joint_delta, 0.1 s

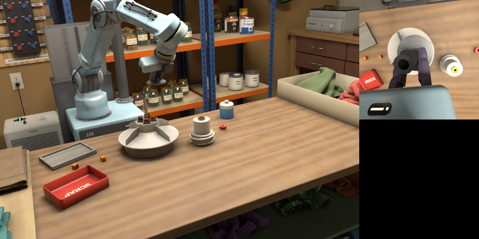R joints -13 39 9 68 -48 136 -38, 528 166 240, -57 -6 -82, -12 99 1, 19. Torso joints 449. Base. Camera 1591 -224 521, -86 37 -37, 42 91 -6

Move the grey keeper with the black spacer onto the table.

R465506512526523447526491 B500500500
